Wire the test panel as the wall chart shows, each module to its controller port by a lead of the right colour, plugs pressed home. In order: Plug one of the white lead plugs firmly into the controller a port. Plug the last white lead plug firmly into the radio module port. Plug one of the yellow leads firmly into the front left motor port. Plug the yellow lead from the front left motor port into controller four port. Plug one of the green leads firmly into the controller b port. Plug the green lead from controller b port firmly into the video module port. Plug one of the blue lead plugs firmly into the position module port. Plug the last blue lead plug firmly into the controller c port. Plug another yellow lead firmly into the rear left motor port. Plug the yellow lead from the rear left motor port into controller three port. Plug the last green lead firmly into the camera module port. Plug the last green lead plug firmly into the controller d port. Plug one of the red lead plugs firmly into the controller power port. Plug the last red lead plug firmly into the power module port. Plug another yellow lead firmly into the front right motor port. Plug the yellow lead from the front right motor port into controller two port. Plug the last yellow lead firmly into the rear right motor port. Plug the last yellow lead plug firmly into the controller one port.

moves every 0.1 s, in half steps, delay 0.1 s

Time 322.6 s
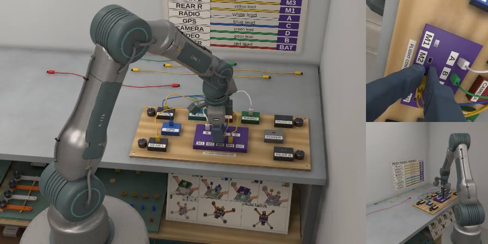C541 R519791563505600502509497600006e461665514

hold
hold
R500498503
R499500502
R500500500
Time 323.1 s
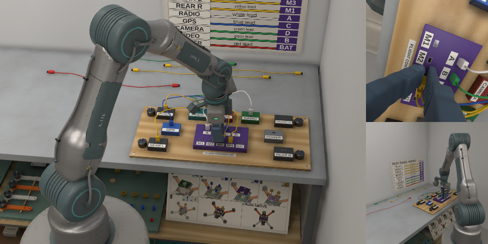C541 R519790563506600502509498600006e460665514

R498500499
R500498497
R498498496
hold
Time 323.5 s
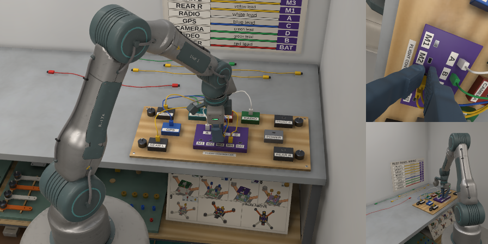C541 R519791563506600502509497600006e460665514

R499498494
R498500493
hold
R499500494
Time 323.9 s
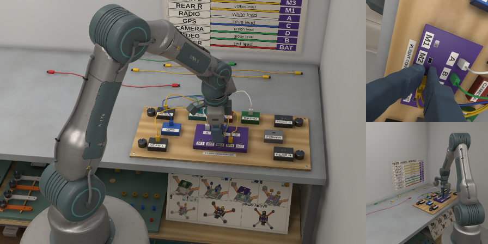C541 R519791563506600503509497600006e460664514

R501500496
R502502497
R502502497
R502504497
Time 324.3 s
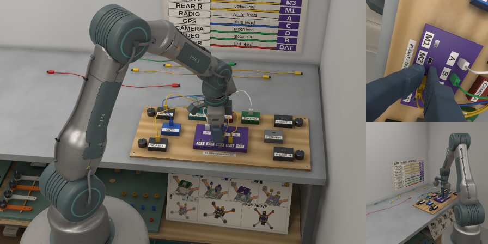C541 R519791563506600502509497600006e460665514

R502506497
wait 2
R500502497
R500498497503500500510
hold
R498498496500500500500
R497496498
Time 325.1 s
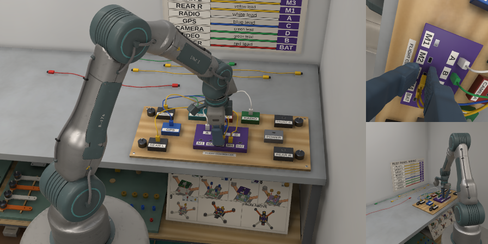C541 R520791563506600504509496599016e460665514

hold
R499496502
R498496503502500501500
R499496502502500514500
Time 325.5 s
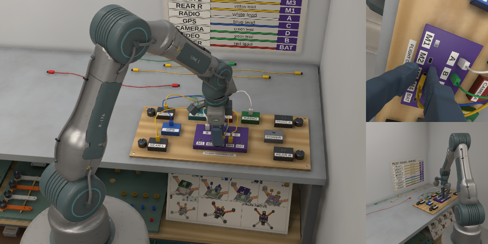C541 R519791563506600503509497600016e460665514

R500494497505500526500
R502492497507500533500
R500490497508502536500
R500492497508502536500
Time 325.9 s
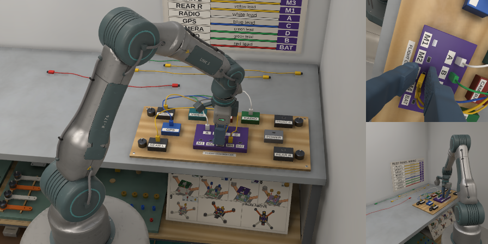C541 R519790563490599506510495599016e466667514

R500494497507500533500
R499496494504500521500
hold
R498496496502500501500
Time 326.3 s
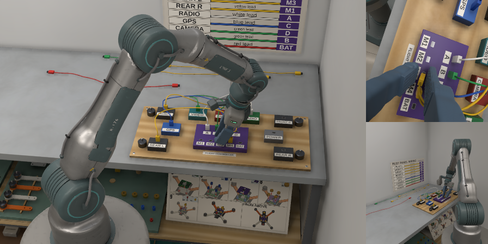C541 R520789563468594511512493599016e475672515

R498496496500500500484
R500498497500500500500
hold
R498498496
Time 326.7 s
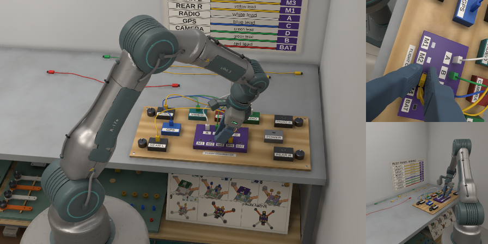C541 R519789563467594511512493599007e475672515

hold
hold
R494500498494502468500
R491504498488504436500
